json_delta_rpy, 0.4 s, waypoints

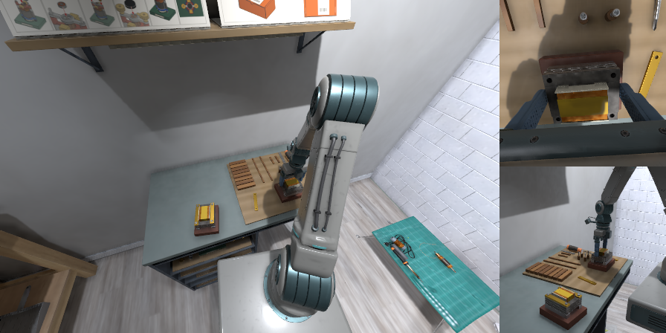R 471 -151 92, 1 0 -100, 13 -99 0, 96. Base. Camera 2 137 748, 67 -11 -73, -17 -99 0

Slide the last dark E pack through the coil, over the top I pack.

{"arm": {"position": {"x": -0.1, "y": 0.1, "z": 0.0}, "rotation": {"roll": 0.0, "pitch": 0.1, "yaw": 0.1}, "grip": 1.00}}
